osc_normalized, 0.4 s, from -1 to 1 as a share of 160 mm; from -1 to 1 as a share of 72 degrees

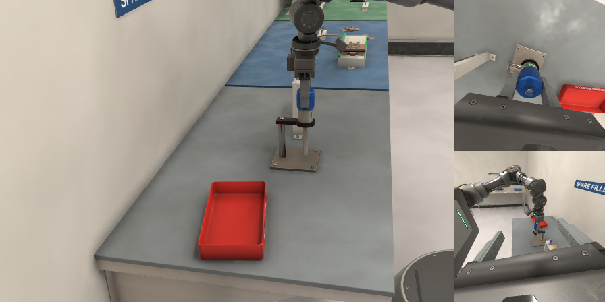R 396 -176 443, 21 97 -15, 96 -16 24, 110. L 541 192 178, 0 0 -100, -3 100 0, 43. Camera 437 1433 662, 22 -87 -45, -97 -22 -6

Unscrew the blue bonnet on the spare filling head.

[0.000, 0.000, 0.000, 0.000, 0.000, 0.000, -1.00, 0.000, 0.000, 0.000, 0.000, 0.000, -0.481, -0.05]
